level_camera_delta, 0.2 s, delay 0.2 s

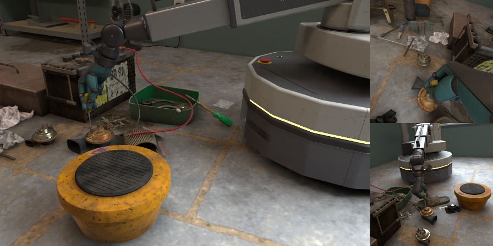R -281 374 847, 5 89 -46, -77 33 54, 0, tips 17 48 121, 28 55 121, 5 34 113, -8 29 64, -17 31 57. Camera 517, 1 45 89, 100 -3 0

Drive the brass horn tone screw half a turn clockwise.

R491508501498501485500t503528481i491481492m500501501r500500499l501500500
